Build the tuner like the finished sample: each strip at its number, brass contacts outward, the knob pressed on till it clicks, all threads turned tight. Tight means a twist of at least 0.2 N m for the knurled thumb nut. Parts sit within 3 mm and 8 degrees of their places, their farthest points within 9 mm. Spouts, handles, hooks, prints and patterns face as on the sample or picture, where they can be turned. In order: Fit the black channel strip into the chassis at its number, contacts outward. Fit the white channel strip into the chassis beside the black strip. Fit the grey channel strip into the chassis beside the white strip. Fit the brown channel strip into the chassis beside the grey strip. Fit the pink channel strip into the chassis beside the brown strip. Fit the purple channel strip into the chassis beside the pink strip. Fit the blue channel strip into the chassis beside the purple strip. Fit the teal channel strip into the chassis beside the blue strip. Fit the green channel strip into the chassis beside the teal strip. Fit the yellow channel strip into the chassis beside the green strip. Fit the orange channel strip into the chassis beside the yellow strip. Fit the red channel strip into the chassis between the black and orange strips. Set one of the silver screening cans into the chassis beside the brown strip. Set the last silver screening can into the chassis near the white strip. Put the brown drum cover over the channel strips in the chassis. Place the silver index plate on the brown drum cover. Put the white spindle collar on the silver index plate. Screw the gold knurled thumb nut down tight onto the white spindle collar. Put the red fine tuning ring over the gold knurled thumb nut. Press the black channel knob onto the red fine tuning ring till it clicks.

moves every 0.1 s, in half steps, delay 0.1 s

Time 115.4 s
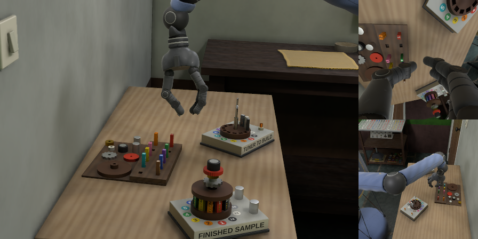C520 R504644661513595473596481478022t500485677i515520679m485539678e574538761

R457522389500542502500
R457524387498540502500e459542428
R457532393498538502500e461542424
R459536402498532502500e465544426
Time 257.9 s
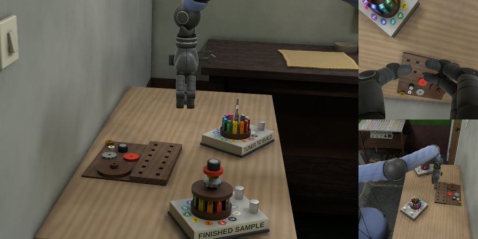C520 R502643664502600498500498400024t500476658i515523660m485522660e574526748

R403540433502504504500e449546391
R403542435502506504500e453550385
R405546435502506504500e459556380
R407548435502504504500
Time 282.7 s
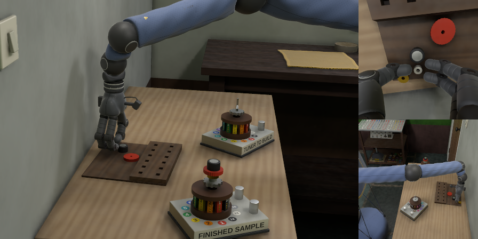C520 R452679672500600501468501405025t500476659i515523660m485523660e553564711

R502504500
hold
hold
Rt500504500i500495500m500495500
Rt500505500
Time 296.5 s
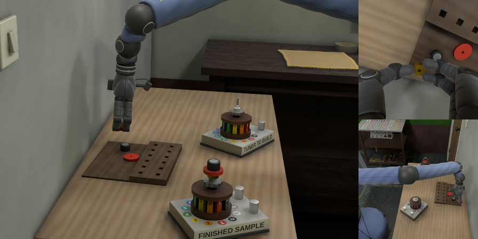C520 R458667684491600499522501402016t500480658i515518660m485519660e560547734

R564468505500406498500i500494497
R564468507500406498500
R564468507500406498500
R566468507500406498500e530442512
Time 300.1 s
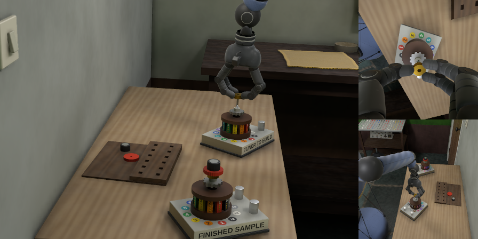C520 R547643694498599510411493544016t500480658i515518660m485519660e598507770

R502522498
R502518498
R502512498
R502508498498500500500
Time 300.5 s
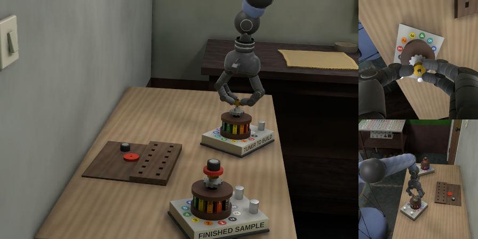C520 R547648694498599511411493544016t500480658i515518660m485519660e596510770

R502504498488500498500
R502500500482502494500
R504498500486502496500
hold
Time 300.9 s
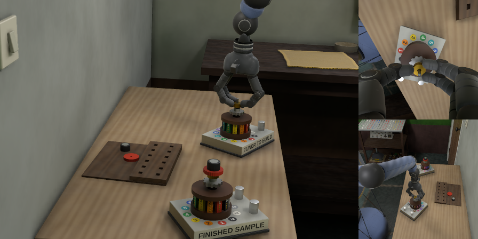C520 R547649694499600505411497545016t500480658i515517660m485519660e598514776

hold
R502500496500528500500
R502500496500558500500e496514508
R502500498500580500500
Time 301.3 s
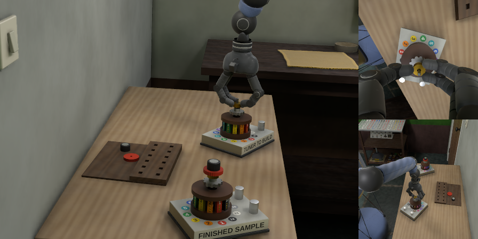C520 R547649694500600501412499548016t500480658i515517660m485519660e598516778

R502500498500592500500e496518512
R502500498498596500500
R502500498498596500500e496522512
R502500500500596500500
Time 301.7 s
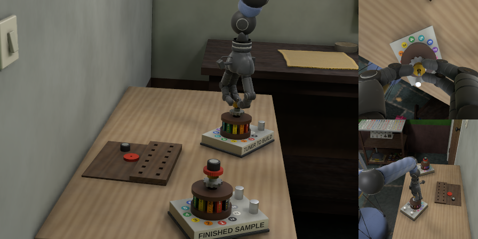C520 R547649693500600501464499593016t500480658i515517660m485519660e597519780

R502500500500596500500
R502500500500598500500e496520512
R502500500500598500500
R502500500500596500500
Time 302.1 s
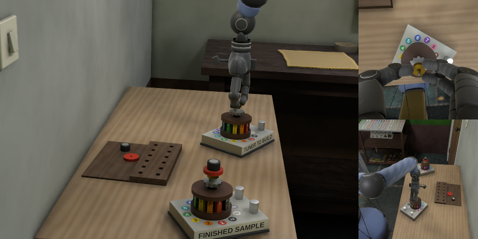C520 R547649694500600501535499594016t500479658i515517660m485518659e597522781

R502500500500596500500e498520512
R502500500500598502500
R502498500500598502500e500518510
R502498502500596500500
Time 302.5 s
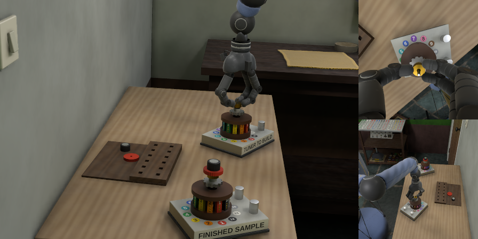C520 R547649694500600501588500547016t500479658i515517660m485518659e596525783

R504500502500596500500e498516508
R504500502502596500500
R504500502502596500500
R504500502500596500500e500516510
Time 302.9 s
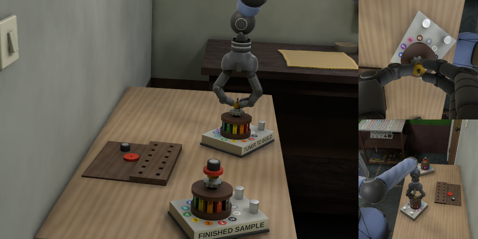C520 R547649694500600501597500476016t500479658i515516660m485518659e596528785

R504500502500596500500
R504500500502594500500
R506500500502596500500e496518508
R506500500500596500500
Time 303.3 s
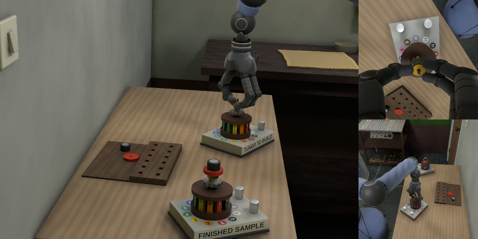C520 R547649694501600500557500418016t500479658i515516660m485519660e595531786

R506500500500596500500e500514508
R506500500502596500500
R506500500502596500500
R506500498500596500500e498516506
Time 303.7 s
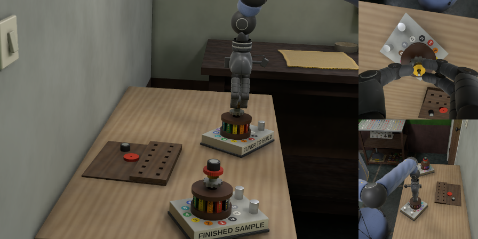C520 R547649694500600500488500401016t500479658i515517660m485519660e595533787

R506500498500596500500
R504500498500596500500
R504500498500596500500e498514506
R504500498500592500500e500498498
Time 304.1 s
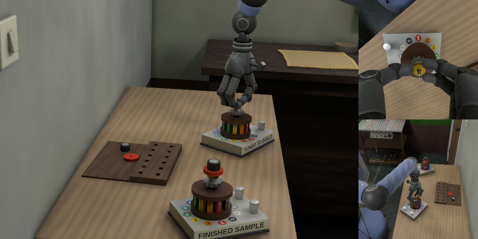C520 R548649694500600500425500434016t500480658i515517660m485519660e594537788

R504500498502582498500e502478490
R504500498500564498500
R504500498500534500500e502498500
hold
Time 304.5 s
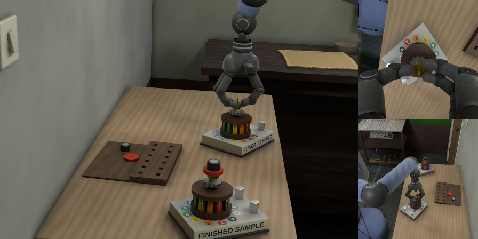C520 R548649694500600501401500488016t500480658i515517660m485519660e594534787

hold
Rt500505499i500495497m500493497
Rt500502500i500498499m500497499
Rt500499500i500501500m500501500
Rt500498500i500502500m500502500
Rt500497500i500503500m500503500
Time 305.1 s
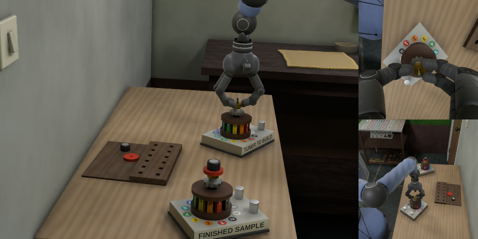C520 R548649694500600501400500493018t500479659i515518660m485520660e595533786

hold
hold
Ri500501500
hold
R502496498500480500500
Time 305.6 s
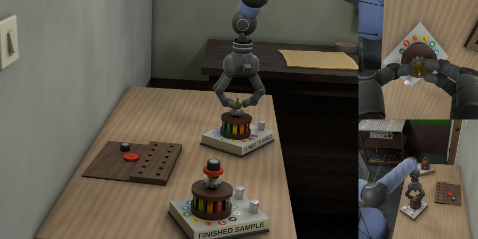C520 R548650694500600501400500492023t500476659i515520660m485522660e595533786

R502496500500452500500m500499500
R502498502500428500500i500501500e504494502
R502498502500412500500
R502496500500406500500i500501500m500501500e504492500
